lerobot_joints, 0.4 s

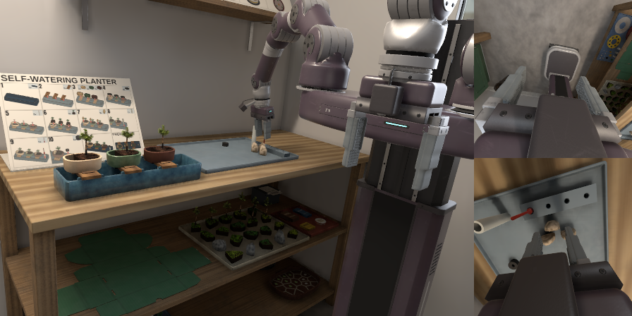R joints 116 57 28 57 -18 36 83, -196 -627 83, -19 2 -98, 7 100 1, 43. L joints -4 6 34 108 0 32 4, 376 166 252, 0 0 -100, 0 -100 0, 94. Torso joints 845. Base. Camera 850 383 380, -65 -71 -27, -76 65 10
{"right_j1.pos": 115.6, "right_j2.pos": 56.9, "right_j3.pos": 28.0, "right_j4.pos": 56.7, "right_j5.pos": -18.4, "right_j6.pos": 36.0, "right_j7.pos": 82.9, "right_grip.pos": 46, "left_j1.pos": -3.7, "left_j2.pos": 5.7, "left_j3.pos": 34.2, "left_j4.pos": 107.8, "left_j5.pos": 0.1, "left_j6.pos": 32.3, "left_j7.pos": 3.5, "left_grip.pos": 100, "t1.pos": 844.7, "forward.pos": 0.0, "left.pos": 0.0, "turn_left.pos": 0.0}

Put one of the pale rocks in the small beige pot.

{"right_j1.pos": 116.5, "right_j2.pos": 59.1, "right_j3.pos": 26.7, "right_j4.pos": 54.5, "right_j5.pos": -18.6, "right_j6.pos": 36.9, "right_j7.pos": 82.3, "right_grip.pos": 46, "left_j1.pos": -3.7, "left_j2.pos": 5.7, "left_j3.pos": 34.3, "left_j4.pos": 107.8, "left_j5.pos": 0.0, "left_j6.pos": 32.2, "left_j7.pos": 3.7, "left_grip.pos": 100, "t1.pos": 844.6, "forward.pos": 0.0, "left.pos": 0.0, "turn_left.pos": 0.0}
